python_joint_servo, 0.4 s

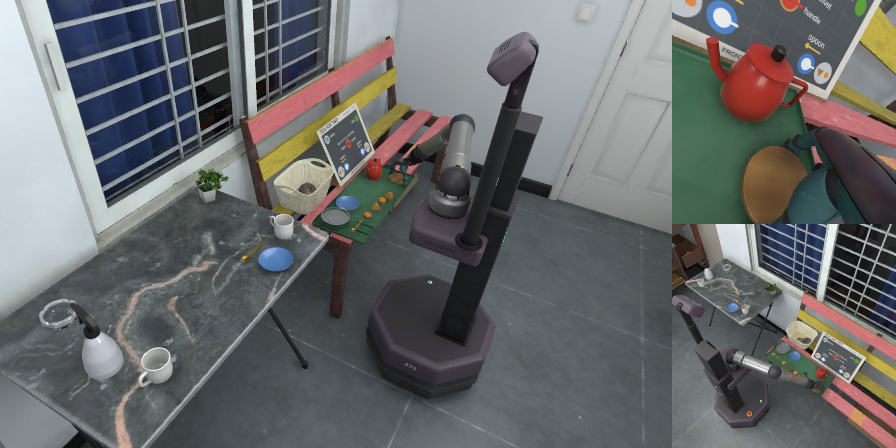R joints 77 81 26 63 5 12 -53, 424 -549 516, 0 0 -100, 87 -50 0, 96, tips 15 -12 123, 24 103 125, 7 106 125, -10 40 66, -21 39 59. Torso joints 500. Base. Camera -159 1415 1771, 33 -71 -62, -88 -47 7
arm.servo_j([1.345, 1.405, 0.459, 1.092, 0.085, 0.207, -0.928])
arm.gripper.move(0.096)
arm.move_thumb(0.015, -0.012, 0.123)
arm.move_index(0.024, 0.103, 0.125)
arm.move_middle(0.007, 0.106, 0.125)
arm.move_ring(-0.010, 0.040, 0.066)
arm.move_little(-0.021, 0.039, 0.059)
torso.move(0.500)
base.move(0.000, 0.000, 0.000)

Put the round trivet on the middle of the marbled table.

arm.gripper.move(0.075)
arm.move_thumb(0.015, -0.003, 0.124)
arm.move_index(0.024, 0.096, 0.126)
arm.move_middle(0.007, 0.098, 0.125)
